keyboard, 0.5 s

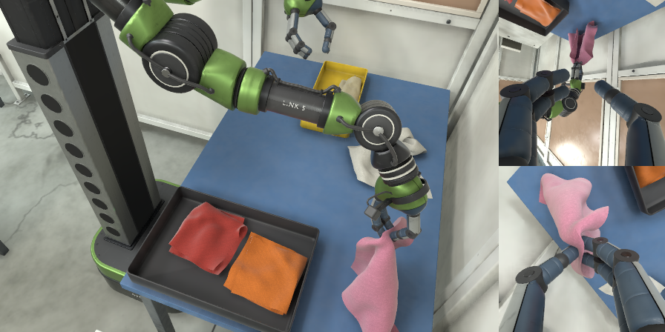R 271 664 411, 7 99 -7, -67 10 74, 0, tips 0 -11 146, 12 4 148, -12 4 147. L 152 515 807, 24 57 -78, 96 0 30, 30, tips 0 24 146, 12 -23 146, -12 -23 147. Base. Camera 892, 0 75 66, 100 0 0

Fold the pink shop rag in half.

R> w1
